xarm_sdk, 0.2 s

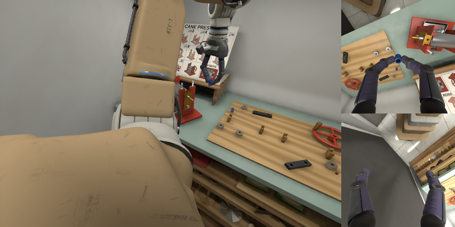R 347 -216 298, 0 0 -100, 0 100 0, 126, tips 0 -74 146, 0 74 147. L 293 599 239, 1 0 -100, -46 89 0, 11, tips 0 14 146, 0 -13 146. Base. Head 80 36. Camera 47 88 479, 14 79 -59, 99 -17 0
right.set_servo_cartesian([346.6, -215.6, 298.0, 179.9, -0.1, 180.0])
right.set_gripper_position(850)
right.move_thumb(0.0, -74.4, 146.1)
right.move_index(0.0, 73.7, 146.7)
left.set_servo_cartesian([293.1, 598.9, 239.2, -180.0, 0.7, -152.7])
left.set_gripper_position(71)
left.move_thumb(0.0, 14.0, 145.9)
left.move_index(0.0, -13.2, 146.4)
base.move(0.0, 0.0, 0.0)
head.move(80.1, 36.2)

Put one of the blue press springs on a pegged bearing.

right.set_servo_cartesian([346.6, -215.8, 298.1, 180.0, -0.1, 180.0])
left.set_servo_cartesian([257.2, 640.1, 242.6, -180.6, 0.4, -157.3])
left.set_gripper_position(0)
left.move_thumb(0.0, 8.7, 144.1)
left.move_index(0.0, -5.3, 143.6)
base.move(-0.1, -0.1, 0.0)
